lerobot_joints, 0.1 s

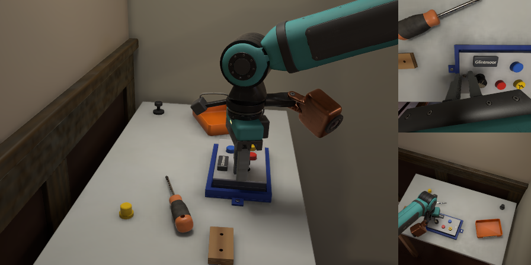R joints -3 6 106 0 68 154, 696 36 51, 0 0 -100, 49 -87 0, 17. Camera 498 747 470, 34 -84 -42, -92 -39 3
{"j1.pos": -3.2, "j2.pos": 6.3, "j3.pos": 106.2, "j4.pos": -0.1, "j5.pos": 67.5, "j6.pos": 153.6, "grip.pos": 16}

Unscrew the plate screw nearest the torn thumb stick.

{"j1.pos": -3.3, "j2.pos": 6.3, "j3.pos": 106.2, "j4.pos": -0.2, "j5.pos": 67.3, "j6.pos": 153.7, "grip.pos": 16}
